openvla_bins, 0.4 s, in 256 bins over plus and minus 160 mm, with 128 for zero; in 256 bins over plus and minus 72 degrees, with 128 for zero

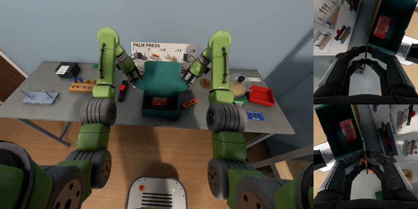R 166 -132 711, -33 46 83, 35 -75 55, 0, tips 18 -8 147, 18 6 146, -18 9 147, -18 -5 146. L -113 -145 721, 33 49 81, 24 78 -58, 0, tips 18 8 146, 18 -6 146, -18 -8 146, -18 6 146. Base. Head 3 54. Camera 690, 0 -58 -82

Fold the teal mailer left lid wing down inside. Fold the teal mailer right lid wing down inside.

123 135 123 126 144 153 0 128 128 128 128 128 128 128 128 128 128 128 128 132 135 122 127 111 104 0 128 128 128 128 128 128 128 128 128 128 128 128 128 128 128 128 128
